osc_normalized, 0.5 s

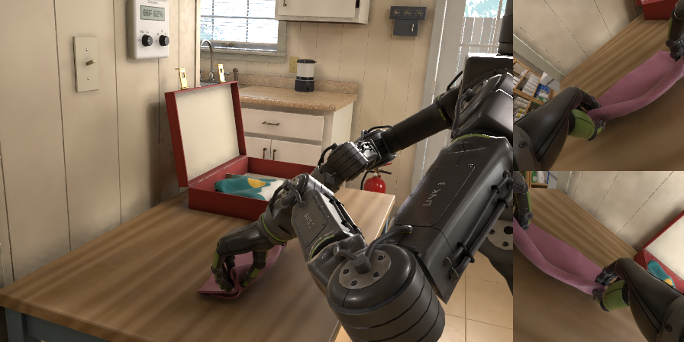R 411 -2 35, 9 7 -99, 99 4 9, 2, tips 16 43 122, 20 60 125, 4 60 124, -13 56 122, -28 58 110. L 413 199 34, 8 -7 -99, -99 5 -9, 3, tips 16 -42 122, 21 -60 125, 4 -59 124, -12 -56 122, -28 -59 109. Base. Camera 106 920 461, 35 -89 -27, -92 -38 4

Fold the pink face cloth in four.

[0.064, -0.014, 0.245, -0.009, 0.059, 0.000, 1.00, 0.000, 0.000, 0.000, 0.000, 0.000, 0.000, 0.000, 0.000, 0.000, 0.000, 0.000, 0.000, 0.000, 0.000, 0.000, 0.052, 0.001, 0.240, 0.006, 0.056, 0.000, 1.00, 0.002, -0.006, -0.001, -0.002, 0.015, -0.002, -0.001, 0.009, 0.000, 0.000, 0.008, 0.000, 0.000, 0.007, 0.000, 0.000, 0.000, 0.000]
